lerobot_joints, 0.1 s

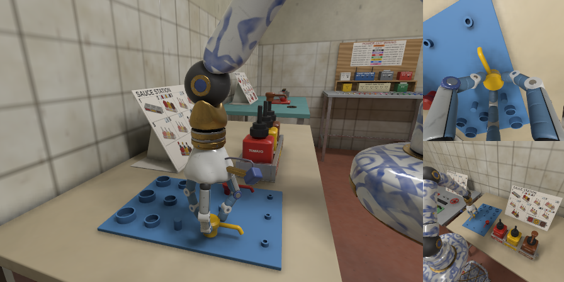R joints -36 44 -18 105 22 34 -37, 485 170 45, 0 0 -100, 75 66 0, 32, tips 0 -24 146, 21 12 146, -20 11 146. Torso joints 568. Base. Camera 346 524 314, 34 -90 -29, -94 -35 -2
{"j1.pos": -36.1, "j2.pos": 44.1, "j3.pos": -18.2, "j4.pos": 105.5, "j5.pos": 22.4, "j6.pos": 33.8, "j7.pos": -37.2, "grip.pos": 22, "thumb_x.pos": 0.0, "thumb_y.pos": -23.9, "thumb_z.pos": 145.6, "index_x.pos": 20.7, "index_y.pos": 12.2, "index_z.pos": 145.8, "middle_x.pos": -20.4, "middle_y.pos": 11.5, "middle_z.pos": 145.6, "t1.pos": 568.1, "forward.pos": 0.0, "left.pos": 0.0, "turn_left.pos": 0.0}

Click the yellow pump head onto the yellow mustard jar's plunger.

{"j1.pos": -37.0, "j2.pos": 41.2, "j3.pos": -19.3, "j4.pos": 106.0, "j5.pos": 21.1, "j6.pos": 36.2, "j7.pos": -36.2, "grip.pos": 12, "thumb_x.pos": 0.0, "thumb_y.pos": -6.4, "thumb_z.pos": 137.4, "index_x.pos": -2.5, "index_y.pos": -0.9, "index_z.pos": 132.5, "middle_x.pos": 1.8, "middle_y.pos": -1.5, "middle_z.pos": 132.6, "t1.pos": 568.2, "forward.pos": -0.1, "left.pos": 0.0, "turn_left.pos": 0.0}
